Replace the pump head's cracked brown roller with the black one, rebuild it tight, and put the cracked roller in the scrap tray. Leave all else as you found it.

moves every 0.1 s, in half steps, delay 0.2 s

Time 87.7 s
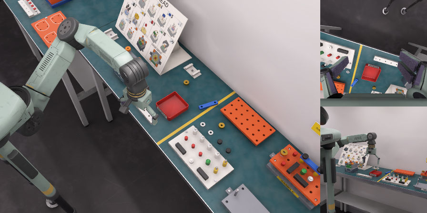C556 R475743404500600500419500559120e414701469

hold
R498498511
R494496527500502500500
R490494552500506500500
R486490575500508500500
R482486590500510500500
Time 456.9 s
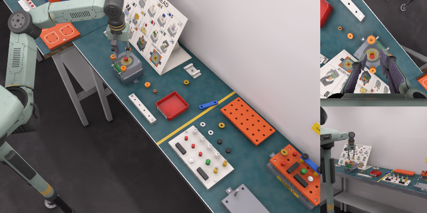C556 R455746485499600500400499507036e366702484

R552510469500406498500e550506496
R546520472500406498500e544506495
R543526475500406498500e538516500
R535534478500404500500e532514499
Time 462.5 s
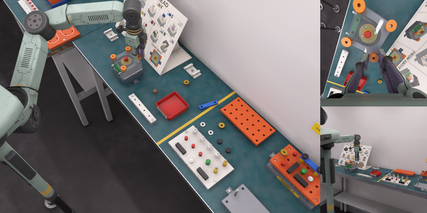C556 R469753488500600500544500590024e380703483

R500510498
R500514498
R500512500
R500510500
R500510500500508500500
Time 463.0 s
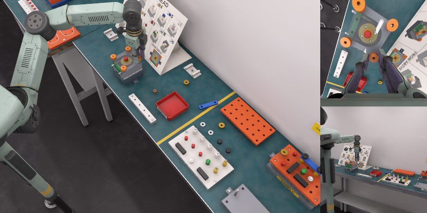C556 R469755487500600500544500590024e379704483

R500506500500546500500
R500506500500586500500
R500506500500604500500
R500506500500606500500
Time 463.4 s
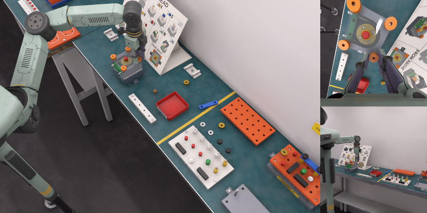C556 R469756488500600500557500582023e379706484

R500506500500608500500
R500506500500608500500
R500506498500610500500e506530509
R500506498500608500500
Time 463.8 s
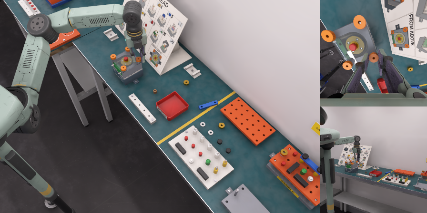C556 R469756488500600500598500517023e380710485

R500506498500610500500
R500506498500610500500e500506502
R500506498500610500500e498494498
R500506498500610500500
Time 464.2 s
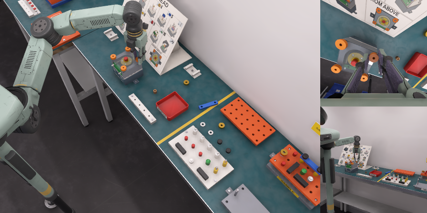C556 R469756488500600500580500440023e381715487

R498506498500610502500
R498506498500610502500e502504502
R498506498500608502500e498492498
R498506498500610502500
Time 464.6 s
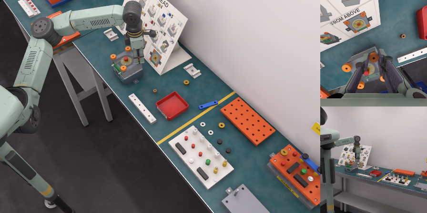C556 R469756488501600500510500400023e381716487

R498506498500610502500
R498506498500610502500e496494499
R498506498500608500500
R498506500500608502500
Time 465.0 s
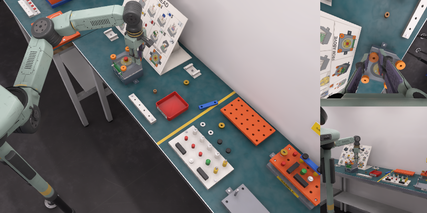C556 R469756488500600500434500425023e381716487

R498506500500610502500e502506502
R498506500500606500500e493486497
R498506500500608500500
R498506500500610502500
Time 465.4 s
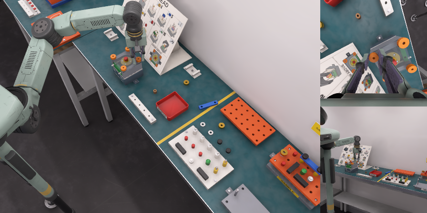C556 R469756488500600500400500497023e381716487

R498506500500610502500
R498506500500600500500
R498504500500564500500
hold
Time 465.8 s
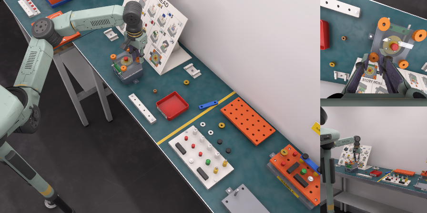C556 R469756487500600500429500571023e381717487

hold
R500504500500502502500
hold
hold
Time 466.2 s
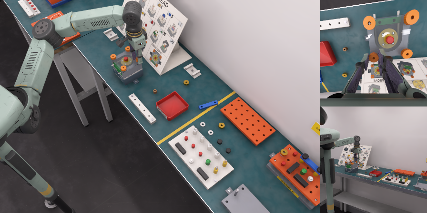C556 R469756487501600500451500587023e381718487

R498504500500500500510
R498504500500500500509
hold
hold
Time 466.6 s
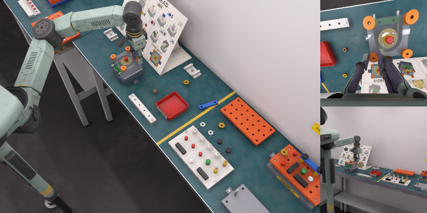C556 R469756487500600500452500588025e381718487

R502500500500492500500e500490498
R502500500500454500500e494462491
R500500502500414500500
R498498502500398500500
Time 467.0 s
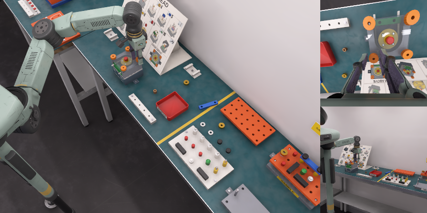C556 R469757487500600500450500587033e381717487

R500500500500394500500
R500500500500394500500e497488496
R500498500500394500500
R500500500500394500500
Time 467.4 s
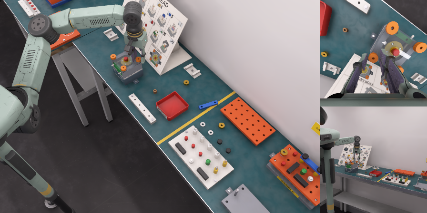C556 R469757488500600500405500531033e380710485

R500500500500392500500
R500500500500392500500
R500498500500394500500e497486494
R500498500500392500500e498496498
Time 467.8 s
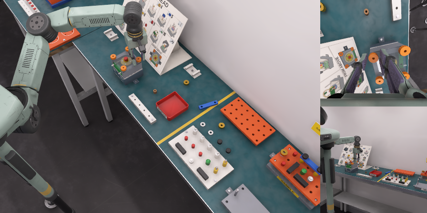C556 R469757488500600500412500452033e380707484

R500500500500394500500e501510504
R500500500500394500500
R500500500500392500500e498500500
R500498500500394500500e498504502
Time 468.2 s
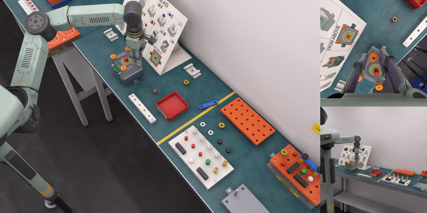C556 R469756488500600500474500403033e380706484

R500500500500392500500
R500500500500392500500e500502500
R500500498500396500500e500504502
R500500500500392500500e500496498
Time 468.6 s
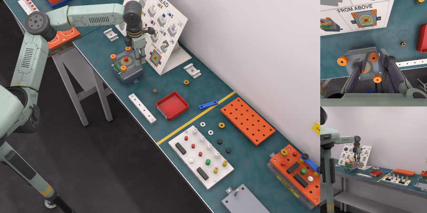C556 R469756488500600499555500416033e379704483

R500498500500394500500e500504502
R500500500500394500500
R500500500500394502500e502506502
R500498500500394502500
